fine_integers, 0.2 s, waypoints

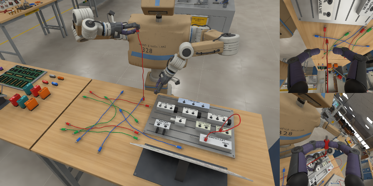R 315 -74 529, -55 81 -20, 56 54 63, 7, tips 0 -12 129, 0 12 129. L 347 22 172, -2 -47 -88, 100 -5 0, 31, tips 0 24 130, 0 -24 131. Base. Camera 1130 95 871, -72 -16 -68, -18 98 -4
31522,-7385,52863,-2706,-19172,-11688,711,0,-1154,12884,0,1217,12948,34695,2204,17235,19959,19061,-4987,3087,0,2390,13028,0,-2357,13052,0,0,0

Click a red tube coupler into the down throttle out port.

31122,-6607,52900,-2602,-19150,-11649,0,0,66,12168,0,-1182,10850,34708,2263,17234,19959,19060,-4989,3077,0,2384,13028,0,-2358,13080,25,-3,0
